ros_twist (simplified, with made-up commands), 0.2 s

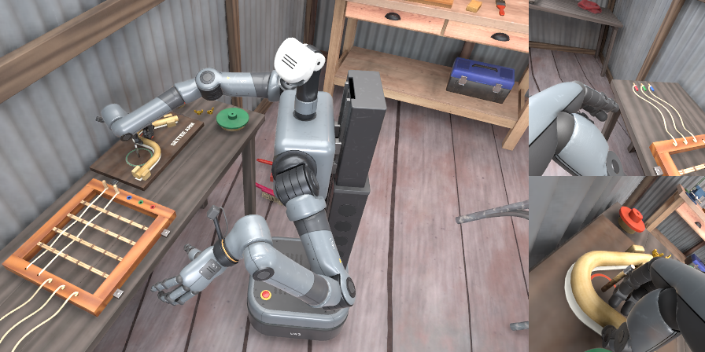R 677 -214 46, -5 0 -100, -34 -94 1, 24, tips 18 32 122, 26 73 124, 6 73 122, -13 40 63. L 335 480 276, 70 -35 -63, -35 -93 13, 96, tips 17 13 122, 29 -106 123, 6 -107 125, -18 -107 121. Base. Camera 90 928 1077, 6 -69 -72, -100 -9 1

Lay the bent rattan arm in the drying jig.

right_twist: {linear: {x: -0.002, y: -0.003, z: 0.162}, angular: {x: 0.00, y: 0.00, z: 0.00}}
right_gripper: {position: 0.056}
right_thumb: {thumb_x: -0.009, thumb_y: -0.149, thumb_z: 0.016}
right_index: {index_x: 0.001, index_y: 0.060, index_z: 0.005}
right_middle: {middle_x: 0.000, middle_y: 0.048, middle_z: 0.011}
right_ring: {ring_x: 0.000, ring_y: 0.000, ring_z: 0.027}
left_twist: {linear: {x: 0.000, y: 0.000, z: 0.000}, angular: {x: 0.00, y: 0.00, z: 0.00}}
left_gripper: {position: 0.096}
left_thumb: {thumb_x: 0.000, thumb_y: 0.000, thumb_z: 0.000}
left_index: {index_x: 0.000, index_y: 0.000, index_z: 0.000}
left_middle: {middle_x: 0.000, middle_y: 0.000, middle_z: 0.000}
left_ring: {ring_x: 0.000, ring_y: 0.000, ring_z: 0.000}
cmd_vel: {linear: {x: 0.000, y: 0.000}, angular: {z: 0.00}}
